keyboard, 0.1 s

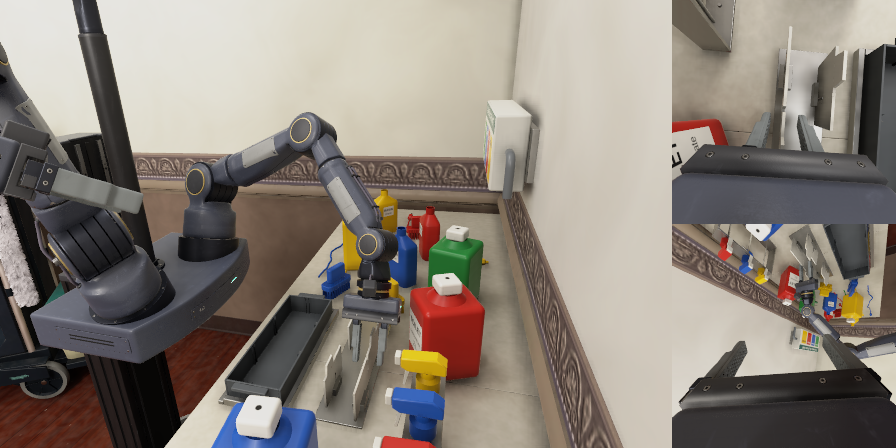R -244 126 432, 76 49 43, -58 23 78, 110. L 40 542 676, -13 91 -41, -96 -1 29, 38. Base. Camera 593, -2 35 94, 100 4 0

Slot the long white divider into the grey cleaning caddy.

L> x38
